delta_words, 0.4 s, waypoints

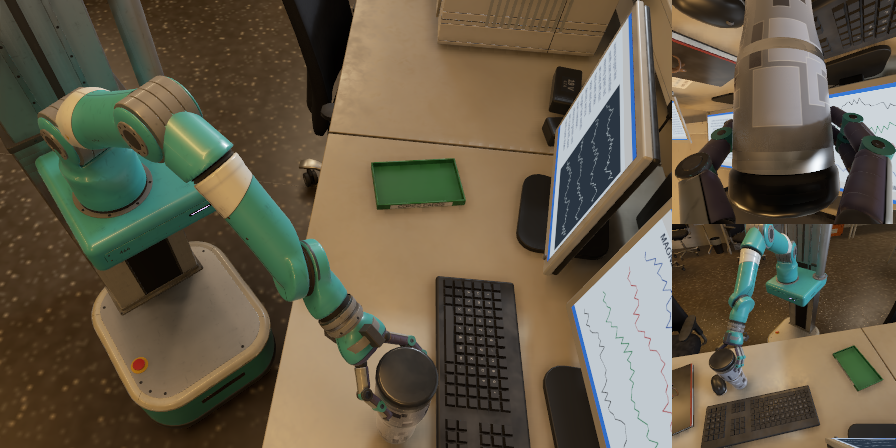R 95 751 260, 63 61 -48, 60 0 80, 75, tips 0 -47 123, 10 43 123, -10 42 124. Camera 948, 0 81 59, 100 0 0

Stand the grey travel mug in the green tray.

R right 11 up 42 away 68 ccw 6 close 15t500529497i500475497m500479498
